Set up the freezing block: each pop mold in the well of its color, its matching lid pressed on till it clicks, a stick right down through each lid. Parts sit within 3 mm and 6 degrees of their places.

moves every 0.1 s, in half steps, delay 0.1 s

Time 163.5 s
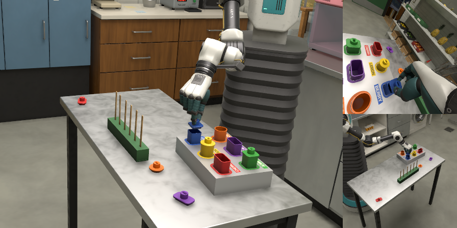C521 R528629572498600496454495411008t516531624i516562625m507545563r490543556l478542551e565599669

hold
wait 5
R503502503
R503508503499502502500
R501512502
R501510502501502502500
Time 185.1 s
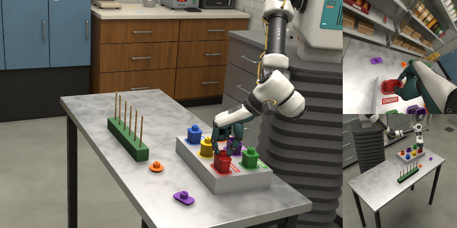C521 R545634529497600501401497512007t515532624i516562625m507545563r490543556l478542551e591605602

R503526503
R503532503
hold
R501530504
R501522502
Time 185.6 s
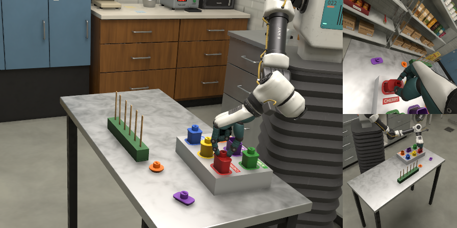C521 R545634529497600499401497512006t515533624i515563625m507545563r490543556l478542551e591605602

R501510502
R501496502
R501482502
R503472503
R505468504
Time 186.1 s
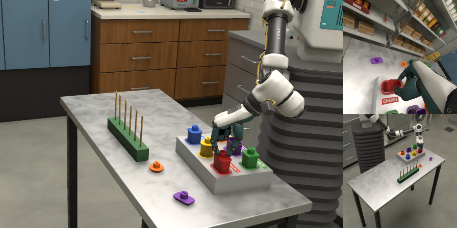C521 R545634529497600501401497512007t515532624i516562625m507545563r490543556l478542551e591605602

R505478504
R503486503
hold
hold
hold
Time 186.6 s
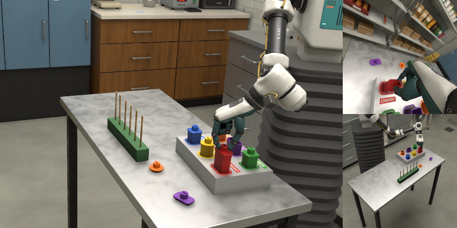C521 R545629530497600501401497512007t515532624i516562625m507545563r490543556l478542551e591604601

hold
R501506502
R503516503
R503522503
R504518501
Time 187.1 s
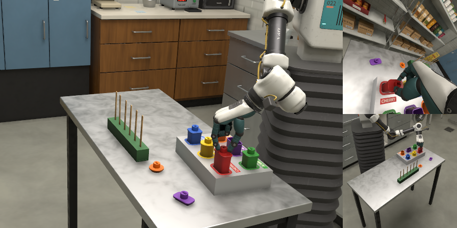C521 R545632530497600501401497512007t515532624i516562625m507545563r490543556l478542551e591605602

hold
Rt500508498i501493498
Rt500503499i500498499
Rt500499500i500501500
R501498502t500497500i500503500
Rt500495500i500504500
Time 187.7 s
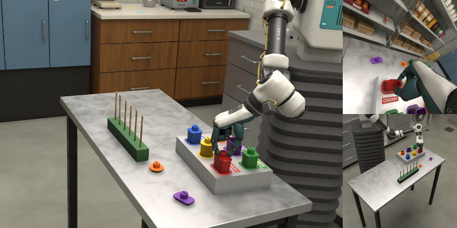C521 R546634529497600501401497512009t516530624i515564625m507545563r490543556l478542551e591605602

hold
Ri500501500
Rt500497500
Ri500501500m500499505r500500503l500499501
Rm500500506r500497506l501497503
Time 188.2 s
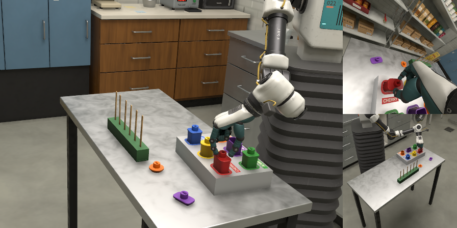C521 R545634530497600501401497512015t515525624i515567625m507545564r490543557l478542551e591605602

R502494501m500500506r500499504l500498504
R502492501m500501504r500499505l501499506
R503492503m500500502r500499505
R503492503m500500502l501500504
Rr500500502l500500502
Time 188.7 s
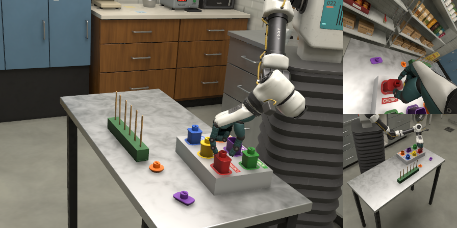C521 R545634530497600501401497512016t515525624i515568625m507545571r490540565l479539558e591605602

Rm500500502r500500501
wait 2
R501478502500498500500t500496500i500504500m500499501
R500462500500494500500
R495456495499482502500m500499501
R489464489499472502500
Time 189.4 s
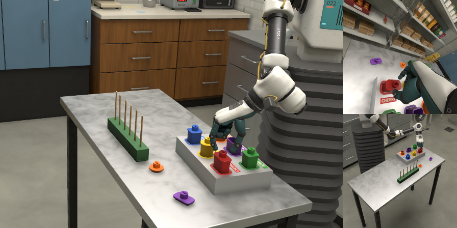C521 R545629529497600501400497509021t515522624i515572625m507544574r490540566l478539559e591604602

R480476484500464500500
R473488478500462500500
R472496475500462500500
R472500474499462502500
R474504474498462501500
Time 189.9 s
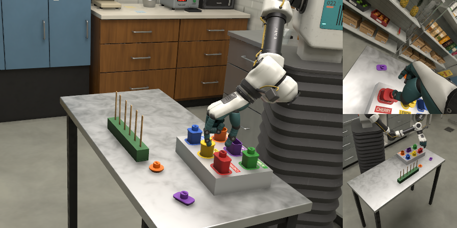C521 R540626524497600501402497480021t515521624i515572625m507543574r490540566l478539559e586604603

R473506476498462499500
R473506476500462500500
R473506476499462502500
R473508476498464501500
R473510478498464499500
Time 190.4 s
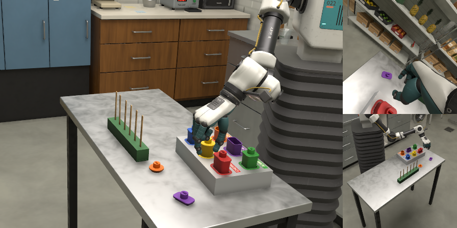C521 R532628517496600499414496448021t515521624i515572625m507543574r490540566l478539559e578604604

R473512478498462499500
R475514478498462499500
R477518479500462500500
R479520480500464500500
R480522482498464501500
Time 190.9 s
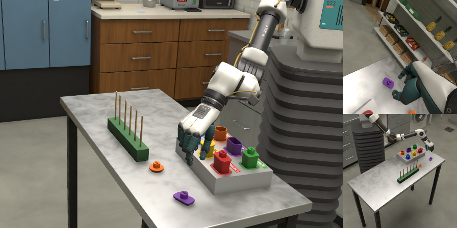C521 R524633510497600498439497421021t515521624i515572625m507543574r490540566l478539559e568600605

R483526485498462501500
R485530487498462499500
R488532490498462499500
R491534493498464499500
R497534497500466500500
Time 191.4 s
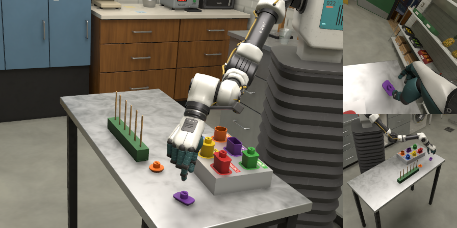C521 R520642506498600496468496405022t515521624i515572625m507543574r490540566l478539559e562596603

R500526500499472502500
R502518501499480502500
R501510502
R501502502
hold
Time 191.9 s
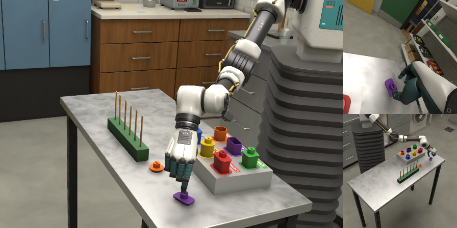C521 R519648506499600496486496401022t515521624i515572625m507543574r490540566l478539559e561594602

hold
hold
R505510504501500498500t500502500i500498500
R505522504t500507499i500494499m500500498r500500498l501500498
R505526504t500501500i500499500m499500500r500499500l501500500
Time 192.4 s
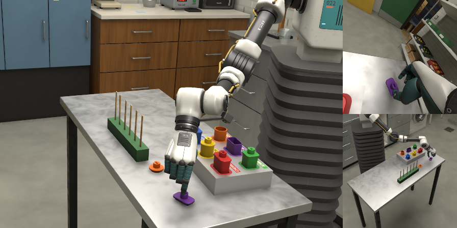C521 R519651506500600496486496401018t515524624i515570625m507543573r490540565l479539559e561593601

R503520503t500504500i500496500m499500500r500500499l501500500
R503512503t500499500i500501500m500500501r500500501l500500501
Rt500504499i500495499m500500499r500501499l500500499
Rt500498501i500501501m500500501r500500501l500500501
Rt500502501i500498501
Ri500497501
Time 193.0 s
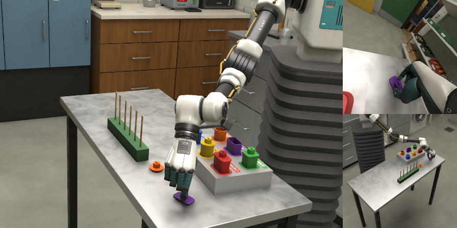C521 R520654506500600496486496401014t515527624i516567625m506543573r490540565l479539559e562593600

Rt500505500i500494500
Rt500505500i500494500
Rt500505500i500493500
Rt500502500i500498499
Rt500504499i501494498m500500499r500500499l500500499
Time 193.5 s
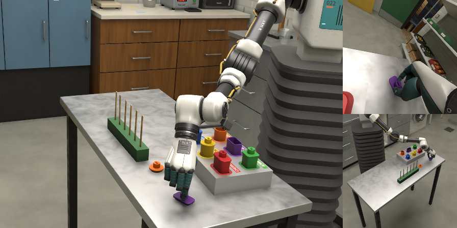C521 R520654506500600496486496401008t515530625i515562627m506543574r490540566l479539560e562593600

Rt500508497i501490496m500500497r500500497l500500498
Rt501512496i502488496l501500497
Rm500500497r500500497
Rm500500497r500500497l501500497
Rm500500497r500500497
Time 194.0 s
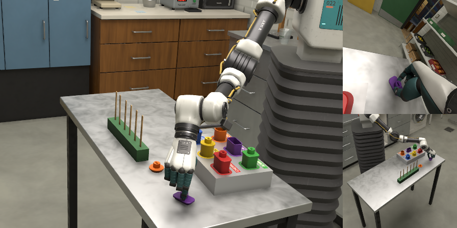C521 R520654506500600496486496401007t515530624i516561625m506544571r490540563l479539557e562593600

Rm500500497r500500497l500500498
Rm500500497r500500497l500500498
R501484502
R503466503500504500500i501489497m500500497r500501498l500501498
R506440508500508500500
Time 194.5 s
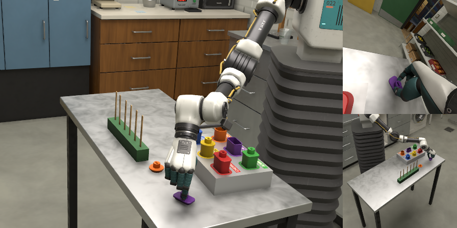C521 R520654506500600496486496401007t515531624i516561625m506544567r490540559l479539553e562593600

R514416516500514500500
R522402531500516500500m500501498r499501499l500501499
R535402547501518498500
R543418562502520499500
R552436573502520499500r500501499l500501499
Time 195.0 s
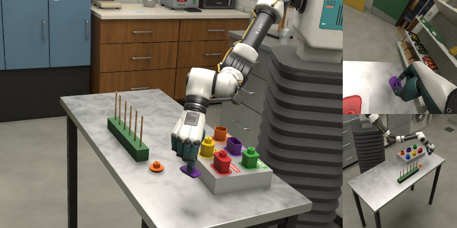C521 R525632513499600496472496404007t515531624i516561626m506545563r490541557l478541552e559601613

R560454583502518499500
R565468589502518499500
R566478591502518499500
R566484591502520499500
R566490591502520499500
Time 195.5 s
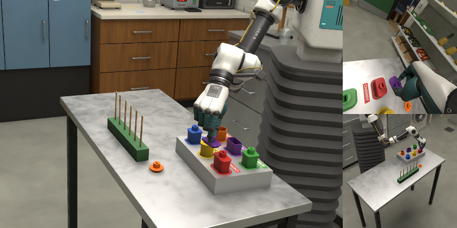C521 R540623535499600497456497410007t515531624i516561626m506545563r490542556l478542551e562611631

R568492592503518497500
R565502587503518497500
R559516579502518499500
R546528560502514499500
R528532533502510499500
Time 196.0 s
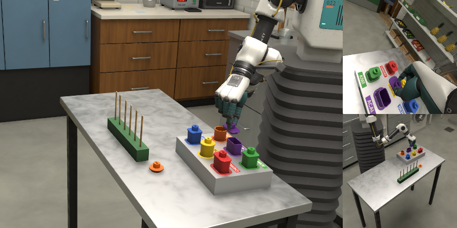C521 R554623554500600498443498418007t515531624i516561626m506545563r490542556l478542551e576618643

R511526511
R504516501
R501506498502500501500
R502500499
hold
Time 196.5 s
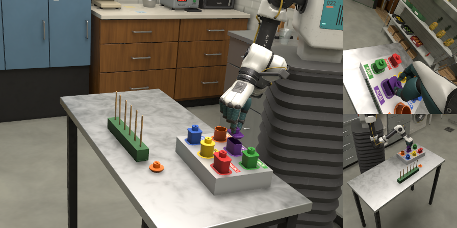C521 R557629559500600499439499420007t515531624i516561626m506545563r490542556l478542551e583620648

hold
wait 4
R502498499
hold
R502498499
hold
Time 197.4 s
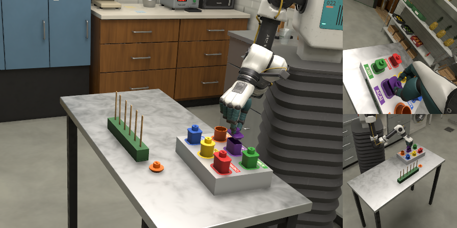C521 R557629559500600499439499420007t515531624i516561626m506545563r490542556l478542551e583620647

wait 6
R502504499
R504510499498500501500
R504512501
R504510501498500501500
R502510499
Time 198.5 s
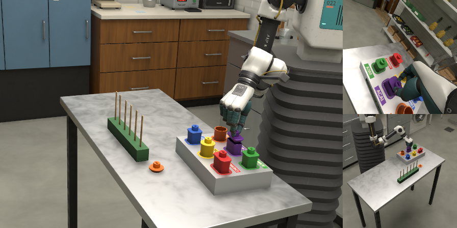C521 R557631559499600498439498420007t515531624i516561626m506545563r490542556l478542551e584620649

R502512499
R502512501
R504512501
hold
hold
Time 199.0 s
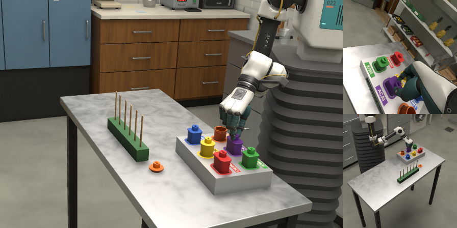C521 R558634559499600497439497421007t515531624i515561626m506545563r490542556l478542551e585620651

hold
R501512498
R502518499
R502526501
R502532501
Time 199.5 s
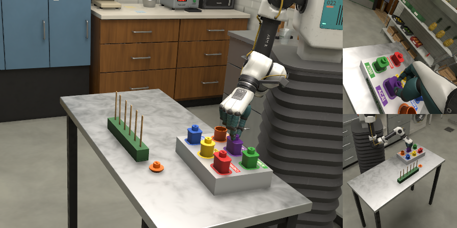C521 R558634559499600496439496421007t515531624i515561625m506545563r490542556l478542551e585620651

R502532501
hold
R502522501
R502510501
R502496501
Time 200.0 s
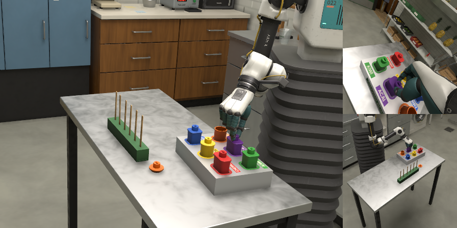C521 R557634559499600497439497421007t515531624i515561626m506545563r490542556l478542551e584620651

R504482501
R504472501
R504470499
R504480499
R502488501
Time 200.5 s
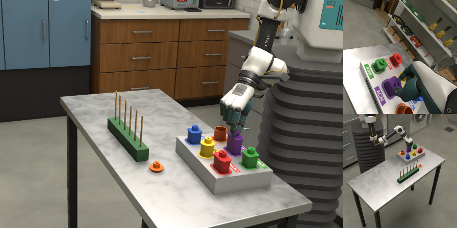C521 R558630559499600497439498420007t515531624i516561626m506545563r490542556l478542551e584620649

hold
R502496499
hold
hold
hold
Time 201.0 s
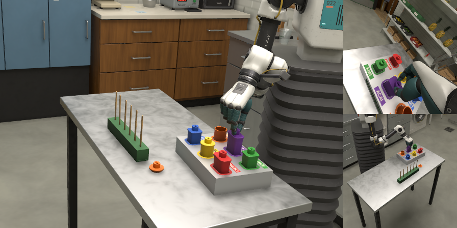C521 R558629559499600497439498420007t515531624i516561626m506545563r490542556l478542551e584620648

R502498501
R502508501
R502518501499500502500
R502522499
R502518499
R502510501
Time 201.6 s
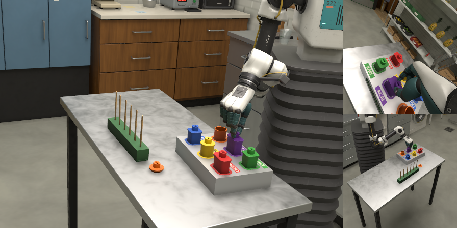C521 R558633559499600497439497420007t515531624i516561626m506545563r490542556l478542551e585620650

Rt500508498i501491497r500501500
Rt500503499i500497499
Rt500499500i500501500r500499500
Rt501497500i500503500r500499500
Rt501496500i500505500
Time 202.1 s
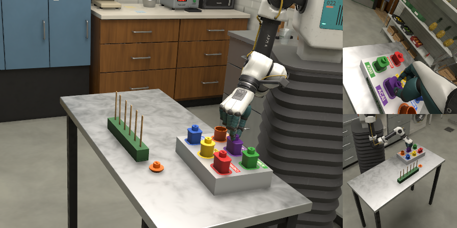C521 R558634559499600497439497420010t515529624i515563626m506545563r490542556l478542551e585620651

hold
R502496499t500499500i500504500m500500502r500500502l500499501
Rm500499502
Rm500499504l500499501
Rm500499506r500500502l501497503
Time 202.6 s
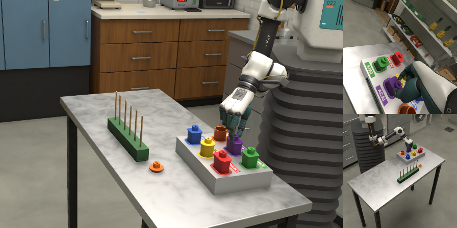C521 R558634559499600497439497420015t515526624i515568625m506544565r490541558l478541552e585620651

R502494499m500500506r500499506l501498505
Rm500500502l501499503
R502494501m500500502r500499504l501500502
Rm500500502r500500502l500500502
R502496501r500500502l500500502
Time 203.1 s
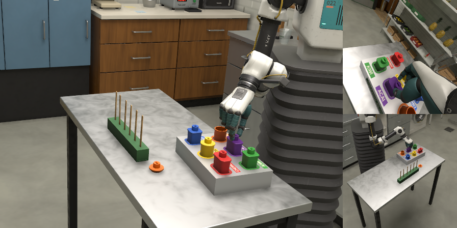C521 R558633559499600497439497420015t515526624i515568626m506543572r490540564l479539557e585620651

Rm500500502l500500502
Rm500500502r500500501
Rl500500502
R502488499t500495501i500504500
R502470499
R485454496500502500500t500496500
R453452489500508500500
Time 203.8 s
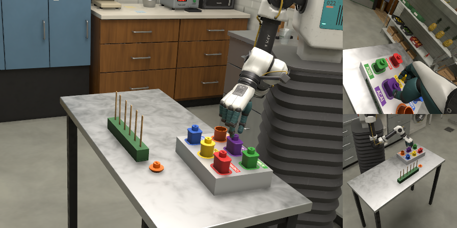C521 R557630558499600497439497421020t515522625i516572626m506543574r490540566l478539560e585620649

R422464481499512502500
R403486477499512502500
R395500475500512500500
R395506475500512500500
R397508474499512502500
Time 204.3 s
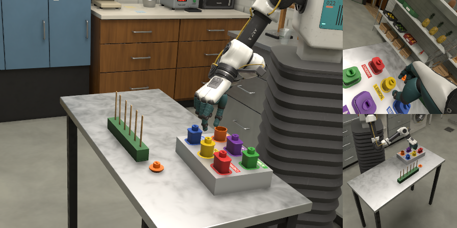C521 R532626553498600498431497428022t515521624i516572626m506543574r490540566l478539560e552608647

R397514474499512502500
R399524474499512502500
R403536475498512501500
R416556481498512501500
R434574484499512502500
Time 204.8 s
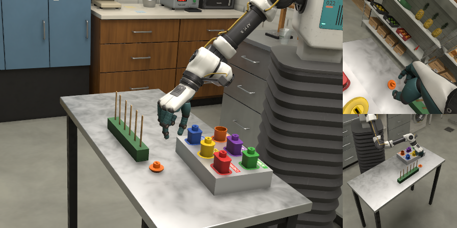C521 R506634547498600497424496435022t515521624i516572626m506543574r490540566l478539560e543600642

R459576491499510502500
R483564495499508504500
R498540499
R504518501499502502500
R502504501
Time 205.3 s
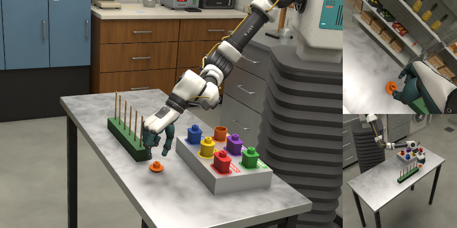C521 R500648545496600497420495440022t515521624i516572626m506543574r490540566l478539560e549604638

R502500501
hold
hold
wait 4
R503496503
hold
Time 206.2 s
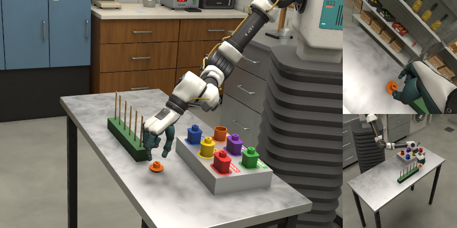C521 R500648545496600497420495440022t515521624i516572626m506543574r490540566l478539560e549604638

R502496501
hold
hold
R501508502t500501500
R501522502i500499500
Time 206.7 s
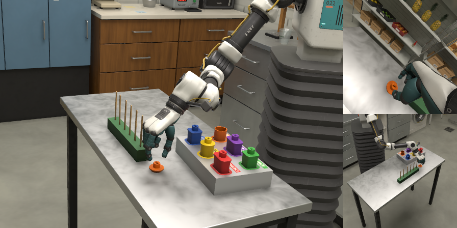C521 R500649545496600497420495440021t515521624i516572626m506543574r490540566l478539560e549605638

R501528502t500505499i500495499l501500499
R501524502t500503500i500497500l501500500
R502512501t500503500i500497500l500500499
R502502501502500501500t500498500i500501500l500501500
R502496501t500499500i499500500l500501500
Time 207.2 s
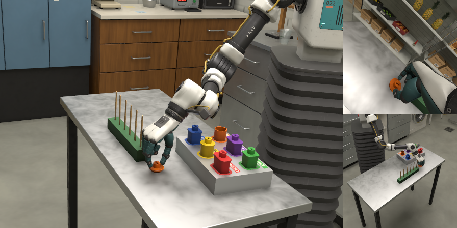C521 R500654546496600498420496440016t515525624i516569625m506543574r490540566l479539559e551606637

Rt500503500i500496500l500500501
Ri500496500
Ri500495500
Rt500503500i500495500
Rt500503500i500495500
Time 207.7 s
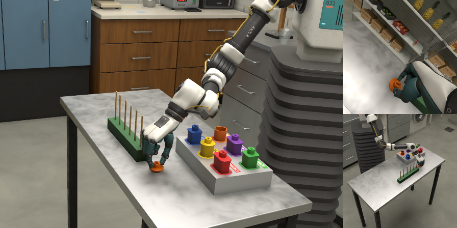C521 R500654546496600498420496440011t515528624i515565625m507543574r490540566l478539560e551606637

Ri500495500
Rt499500500i500498499
Rt500504499i501495498m500500499r500500499l500500499
Rt501509498i502491497m500500497r500500497l501500497
Rt501512497i501490497
